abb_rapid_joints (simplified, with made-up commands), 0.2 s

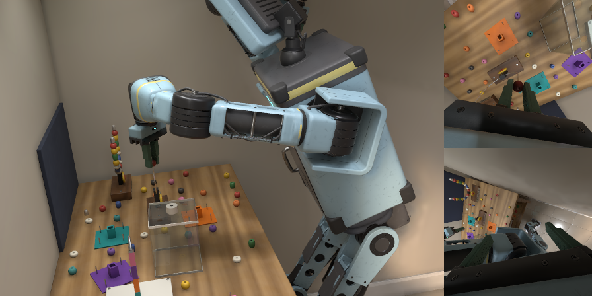R joints 162 -2 26 125 23 110 79, 32 -380 483, 35 0 -94, -77 -57 -28, 110. L joints 124 4 -98 77 -76 86 33, 504 -36 214, 0 0 -100, 61 79 0, 20. Torso joints 450. Base. Camera 388 1282 765, -7 -93 -37, -99 10 -6
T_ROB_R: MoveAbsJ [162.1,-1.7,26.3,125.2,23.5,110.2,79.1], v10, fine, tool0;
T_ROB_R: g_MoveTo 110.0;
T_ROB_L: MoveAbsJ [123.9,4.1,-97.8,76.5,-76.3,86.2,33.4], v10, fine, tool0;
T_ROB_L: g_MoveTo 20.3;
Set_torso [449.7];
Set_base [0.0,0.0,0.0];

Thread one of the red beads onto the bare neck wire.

T_ROB_R: MoveAbsJ [162.1,-1.7,26.3,125.3,23.5,110.1,79.1], v10, fine, tool0;
T_ROB_L: MoveAbsJ [123.7,4.1,-97.7,76.5,-76.4,86.3,33.3], v10, fine, tool0;
T_ROB_L: g_MoveTo 0.0;
Set_base [-0.2,0.0,0.0];
